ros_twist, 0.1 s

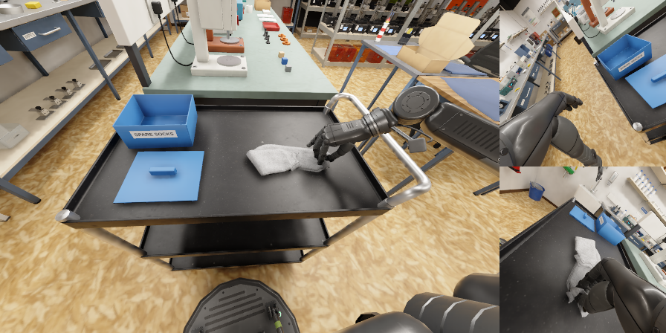R 424 -333 868, 4 11 -99, 36 93 12, 0, tips 15 36 125, 21 50 126, 3 47 125, -12 46 122, -28 86 110. L 423 378 1054, 0 0 -100, -100 9 0, 96, tips 15 13 123, 21 -104 125, 4 -107 126, -12 -107 122, -28 -104 102. Base. Head -16 40. Camera 173 -23 1229, 59 -21 -78, -26 -96 5

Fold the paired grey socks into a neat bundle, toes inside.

right_twist: {linear: {x: 0.011, y: 0.045, z: 0.070}, angular: {x: -0.16, y: 0.06, z: -0.01}}
right_gripper: {position: 0.000}
right_thumb: {thumb_x: 0.000, thumb_y: 0.000, thumb_z: 0.000}
right_index: {index_x: 0.000, index_y: 0.000, index_z: 0.000}
right_middle: {middle_x: 0.000, middle_y: 0.000, middle_z: 0.000}
right_ring: {ring_x: 0.000, ring_y: 0.000, ring_z: 0.000}
right_little: {little_x: 0.000, little_y: 0.000, little_z: 0.000}
left_twist: {linear: {x: 0.001, y: -0.004, z: 0.001}, angular: {x: 0.00, y: 0.00, z: 0.00}}
left_gripper: {position: 0.096}
left_thumb: {thumb_x: 0.000, thumb_y: 0.000, thumb_z: 0.000}
left_index: {index_x: 0.000, index_y: 0.000, index_z: 0.000}
left_middle: {middle_x: 0.000, middle_y: 0.000, middle_z: 0.000}
left_ring: {ring_x: 0.000, ring_y: 0.000, ring_z: 0.000}
left_little: {little_x: 0.000, little_y: 0.000, little_z: 0.000}
cmd_vel: {linear: {x: 0.000, y: 0.000}, angular: {z: 0.00}}
head: {pan: 0.00, tilt: 0.00}
